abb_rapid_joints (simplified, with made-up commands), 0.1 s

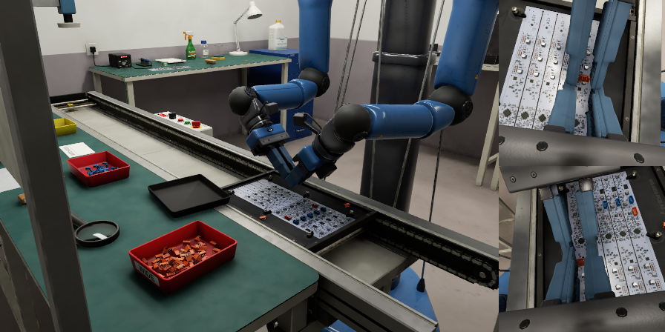R joints 3 -12 107 50 -88 98, 390 -64 842, 13 75 -64, 99 -17 0, 13. L joints -19 0 98 39 -90 102, 393 -40 827, -11 -63 -77, -99 17 0, 18. Torso joints 692. Base. Camera 1154 443 1215, -72 -59 -37, -64 77 0
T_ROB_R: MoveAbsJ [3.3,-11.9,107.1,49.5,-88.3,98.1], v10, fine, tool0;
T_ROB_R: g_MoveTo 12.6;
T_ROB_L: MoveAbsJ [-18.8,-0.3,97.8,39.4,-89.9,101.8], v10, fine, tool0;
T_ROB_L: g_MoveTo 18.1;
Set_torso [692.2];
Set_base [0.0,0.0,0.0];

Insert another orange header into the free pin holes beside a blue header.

T_ROB_R: MoveAbsJ [3.3,-11.9,107.0,49.6,-88.4,98.1], v10, fine, tool0;
T_ROB_R: g_MoveTo 0.0;
T_ROB_L: MoveAbsJ [-18.7,-0.2,97.8,39.4,-89.9,101.8], v10, fine, tool0;
T_ROB_L: g_MoveTo 0.0;
Set_base [0.0,0.1,0.0];
